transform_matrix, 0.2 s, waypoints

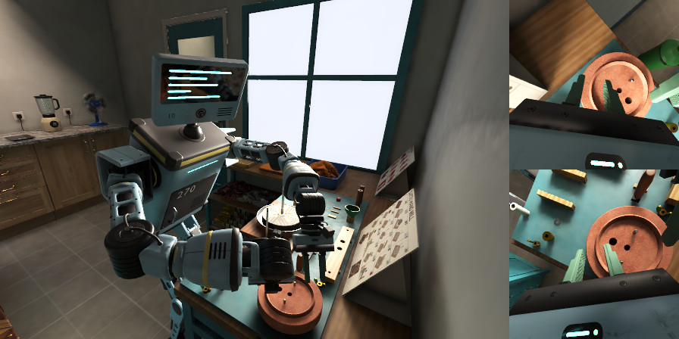R 565 -183 127, -31 43 -85, 81 58 0, 35. L 676 -98 127, 31 -43 -85, -82 -58 0, 33. Base. Camera 794 -628 651, -49 80 -35, 85 53 1
right matrix: -0.490 0.815 -0.309 0.565 0.689 0.579 0.435 -0.183 0.533 0.000 -0.846 0.127; gripper: 0.035
left matrix: 0.490 -0.816 0.306 0.676 -0.692 -0.578 -0.432 -0.098 0.529 -0.001 -0.848 0.127; gripper: 0.033
base: 0.000 0.000 0.000

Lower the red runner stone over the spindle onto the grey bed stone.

right matrix: -0.490 0.815 -0.310 0.565 0.689 0.580 0.435 -0.183 0.534 -0.001 -0.846 0.107
left matrix: 0.486 -0.819 0.304 0.676 -0.695 -0.574 -0.434 -0.098 0.530 0.000 -0.848 0.107
